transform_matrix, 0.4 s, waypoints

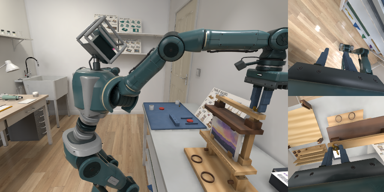R 299 -679 359, 0 1 -100, 56 83 1, 22. L 330 333 166, -1 0 -100, 0 -100 0, 46. Base. Camera -285 -777 514, 62 73 -28, 77 -64 3
right matrix: -0.829 0.559 0.002 0.299 0.559 0.829 0.008 -0.679 0.003 0.008 -1.000 0.359; gripper: 0.022
left matrix: 1.000 -0.004 -0.009 0.330 -0.004 -1.000 -0.002 0.333 -0.009 0.002 -1.000 0.166; gripper: 0.046
base: 0.000 0.000 0.000

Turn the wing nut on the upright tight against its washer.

right matrix: -0.963 -0.271 -0.003 0.299 -0.271 0.962 0.007 -0.679 0.001 0.007 -1.000 0.360; gripper: 0.044
left matrix: 1.000 -0.004 -0.009 0.329 -0.004 -1.000 -0.002 0.333 -0.009 0.002 -1.000 0.166
